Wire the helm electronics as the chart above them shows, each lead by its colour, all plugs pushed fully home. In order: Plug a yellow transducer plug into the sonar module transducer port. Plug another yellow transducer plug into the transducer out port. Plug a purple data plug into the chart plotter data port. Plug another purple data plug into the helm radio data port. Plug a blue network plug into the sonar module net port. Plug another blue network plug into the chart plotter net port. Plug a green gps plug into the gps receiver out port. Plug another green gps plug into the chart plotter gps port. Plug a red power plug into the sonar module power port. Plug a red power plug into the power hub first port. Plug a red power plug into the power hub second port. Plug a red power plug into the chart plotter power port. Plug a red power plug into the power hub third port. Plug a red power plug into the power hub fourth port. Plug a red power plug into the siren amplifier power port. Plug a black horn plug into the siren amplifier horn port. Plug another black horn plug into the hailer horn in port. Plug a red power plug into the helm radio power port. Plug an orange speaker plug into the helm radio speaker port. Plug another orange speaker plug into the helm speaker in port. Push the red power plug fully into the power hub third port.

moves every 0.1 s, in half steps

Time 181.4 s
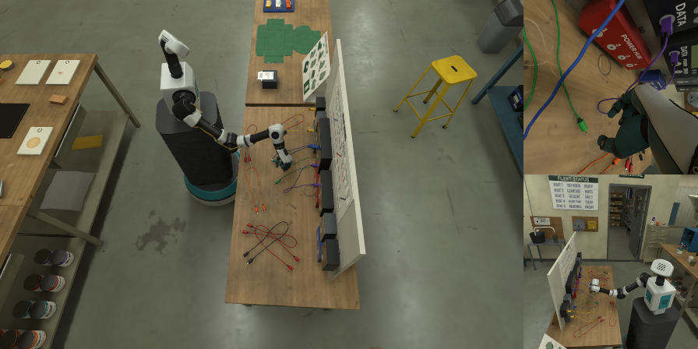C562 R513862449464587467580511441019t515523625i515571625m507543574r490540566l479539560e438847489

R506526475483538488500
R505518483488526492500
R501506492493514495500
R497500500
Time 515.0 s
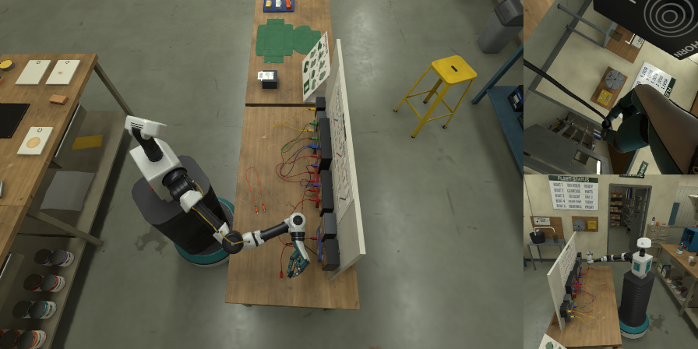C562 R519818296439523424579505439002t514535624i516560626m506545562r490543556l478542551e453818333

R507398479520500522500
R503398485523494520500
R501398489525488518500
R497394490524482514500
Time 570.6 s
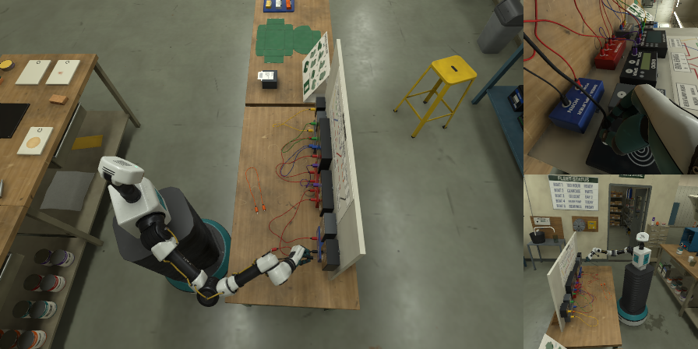C562 R540838317576565496506500600003t516533624i516558625m507546563r489543556l478542551e429825282

R521504504t504531486i507469484
R510500502t503523491i505476489m500500499
Rt502515495i503484494r500501499l500500499
hold
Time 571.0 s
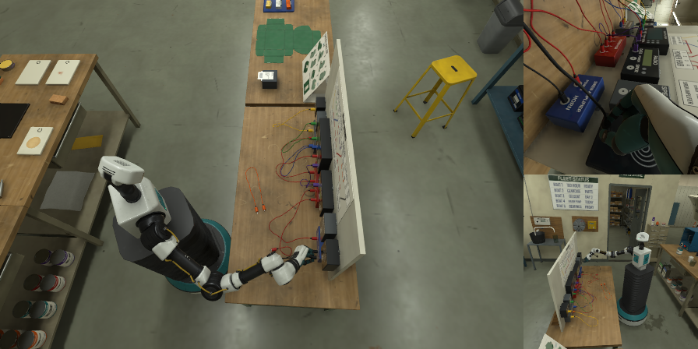C562 R544840317576565496506500600004t516532624i516558625m507546562r489543556l478542551e431827286

Rt501516495l501500500
hold
hold
hold
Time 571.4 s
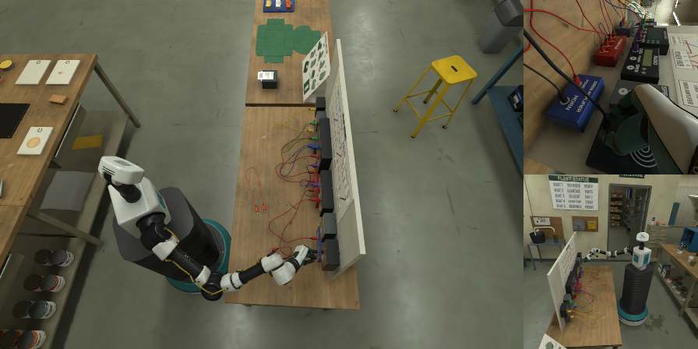C562 R544840317576565496506500600005t516532624i516558625m507546562r490544555l478542550e431827286

R501494502500498500500
R506492501499496498500
R508492501m500500501r500499501
R506494501
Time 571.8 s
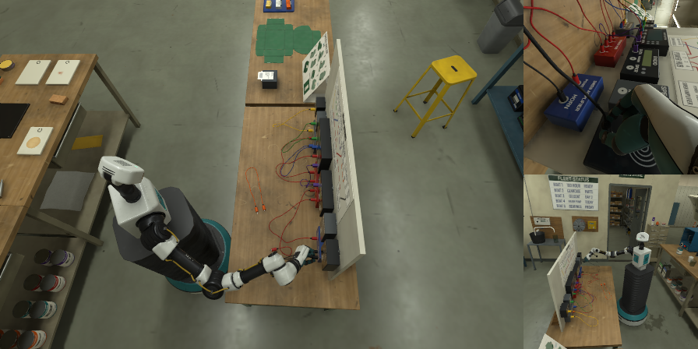C562 R545839317577564497504500600005t516532624i516558625m507546562r490544555l478542550e433827288

R504496502
R503496500
R504496499
R504494499
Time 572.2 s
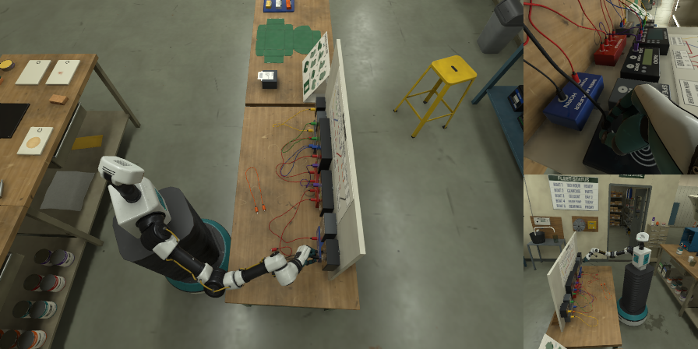C562 R547839317577564497504500600005t516532624i516558625m507546563r490543556l478542551e434826289

R504494502
R504496502
R506496501
R507496499500500500500t502521493i503481492
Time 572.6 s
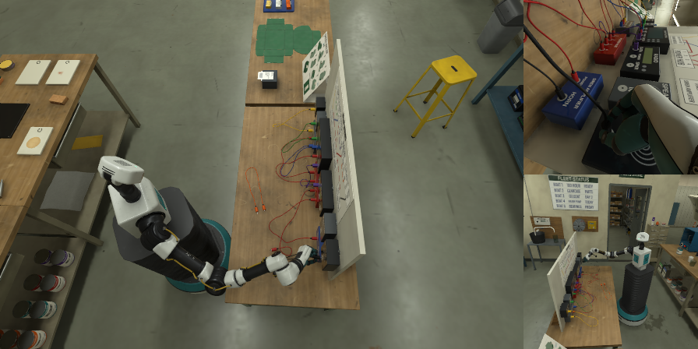C562 R548839317576564497504500600005t516532624i517558625m507546563r490543556l478542551e435826291

R507496499t502524491i503477490
R498496501t502527489i504474488
Rt502530487i503471485
R494496502t503530487
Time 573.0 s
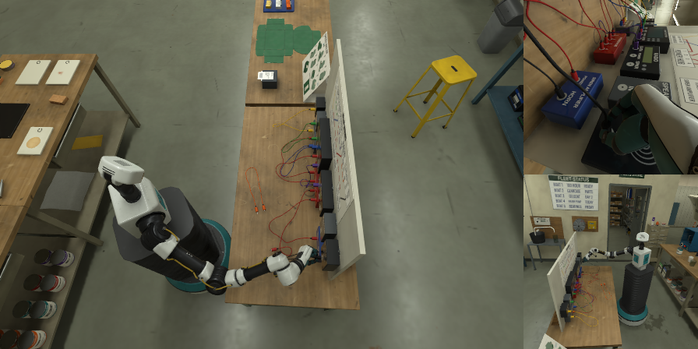C562 R548839317576564497504500600004t516533624i516558625m507546563r490543556l478542551e436826292

hold
hold
hold
Ri506472486
R497496500500498497500t503521492i504479491m500500498r500501498l500500499
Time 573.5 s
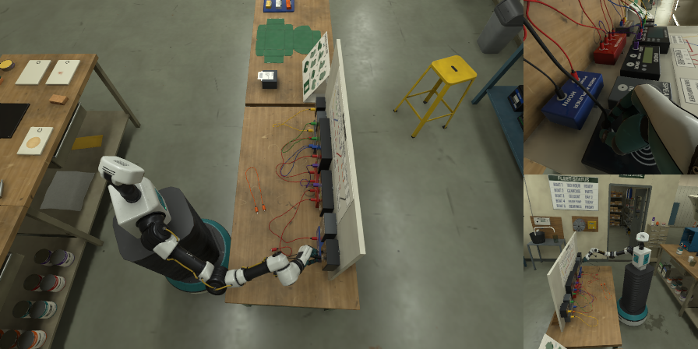C562 R548839317576564497504500600004t516533624i516558625m507546563r490543556l478542551e436826292

R500496497499498493500t502516495i503484494m500500499r500501499
R503498497
R506496498499498496500t501518494i503482493l500500501
R509496498t501522492i503479491
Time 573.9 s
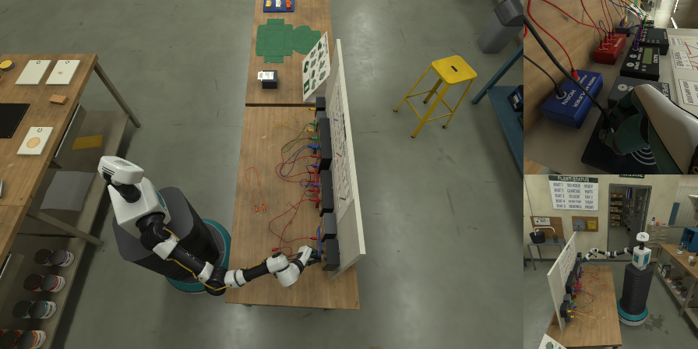C562 R549839317578562498502500600004t516532624i516558625m507546562r490544555l478542550e436826291

R510496497t502526490i504476489m500499501r500499501
R513496497t502529488i505473487
R513496497t503532486i506469484
R516496497t503534483i506466481
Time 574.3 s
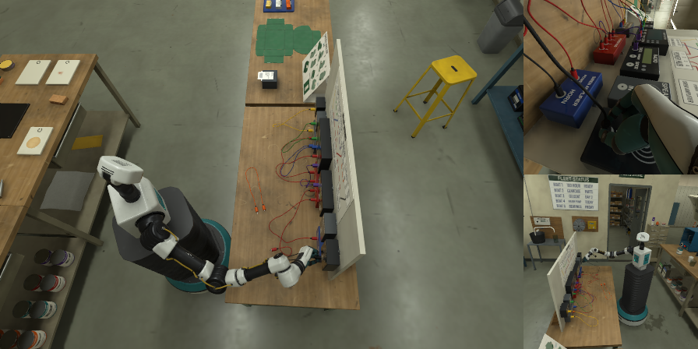C562 R549839316578562499501500600003t517533624i517558625m507545563r490543556l478542551e437826293

R517496496t502534484
R519496495
R516496495
R518496493
